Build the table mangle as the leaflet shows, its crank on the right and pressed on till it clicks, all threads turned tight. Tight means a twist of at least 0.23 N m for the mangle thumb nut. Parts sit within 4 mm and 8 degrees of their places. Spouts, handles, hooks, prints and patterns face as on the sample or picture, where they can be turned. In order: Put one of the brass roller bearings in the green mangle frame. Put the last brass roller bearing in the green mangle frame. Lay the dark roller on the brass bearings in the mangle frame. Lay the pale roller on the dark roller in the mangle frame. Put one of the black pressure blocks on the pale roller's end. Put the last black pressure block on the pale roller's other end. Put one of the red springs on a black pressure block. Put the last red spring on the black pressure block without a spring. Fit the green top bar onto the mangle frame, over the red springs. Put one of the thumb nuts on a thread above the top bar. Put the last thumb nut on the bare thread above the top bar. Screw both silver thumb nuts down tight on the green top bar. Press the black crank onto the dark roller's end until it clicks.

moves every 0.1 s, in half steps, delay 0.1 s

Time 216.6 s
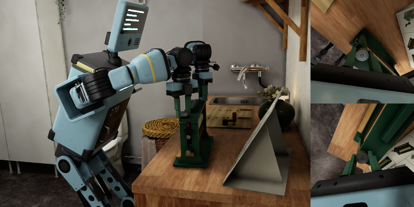C512 R523574533501600501592498540033e452538508 L553575604500600500521500402032e530531677

R500500500499608504500 L496498500500610500500
R500500500499608502500 L497498503500610500500
R500500500501608503500e497486503 L497498503500610500500
R500500500501610503500 L497498503500612500500
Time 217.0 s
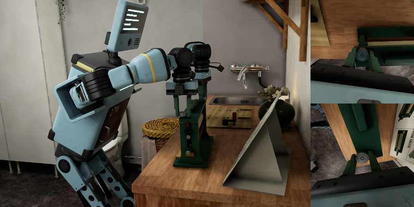C512 R523574533501600501592499460033e452538509 L553575604501600500443500418032e531534677

R500500500501610503500 L497498503500612500500
R500500500501608503500 L497498503502610501500
R500500500501610503500e497488503 L497498503501610498500
R500500500501608503500 L499498504501610498500
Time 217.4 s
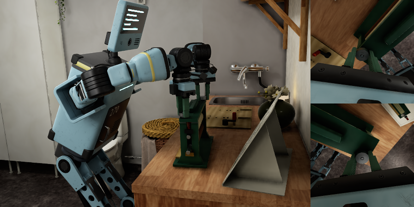C512 R523574533501600500532500405033e451536509 L553575604500600499401500487032e532536676

R500500500501608503500 L499498504501610498500
R500500500502608501500 L499498504501610498500
R500500500502610501500e497488503 L499498504501610498500
R500500500502610501500 L501498503501612498500
